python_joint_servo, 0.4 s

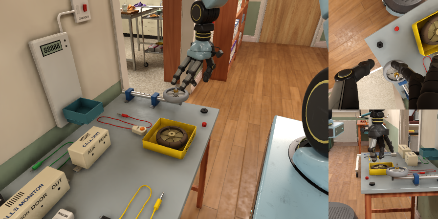R joints 67 37 24 107 -23 41 -94, 483 -479 166, -1 0 -100, 44 90 0, 44, tips 0 -36 176, 30 125 157, 0 32 178, -30 123 158. Torso joints 512. Camera 194 363 563, 42 -74 -53, -88 -48 -2
arm.servo_j([1.171, 0.649, 0.425, 1.865, -0.395, 0.717, -1.638])
arm.gripper.move(0.044)
arm.move_thumb(0.000, -0.036, 0.176)
arm.move_index(0.030, 0.125, 0.157)
arm.move_middle(0.000, 0.032, 0.178)
arm.move_ring(-0.030, 0.123, 0.158)
torso.move(0.512)

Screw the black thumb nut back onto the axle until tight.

arm.servo_j([1.231, 0.673, 0.466, 1.892, -0.460, 0.691, -1.794])
arm.move_thumb(0.000, -0.034, 0.176)
arm.move_middle(0.000, 0.033, 0.178)
arm.move_ring(-0.030, 0.124, 0.157)
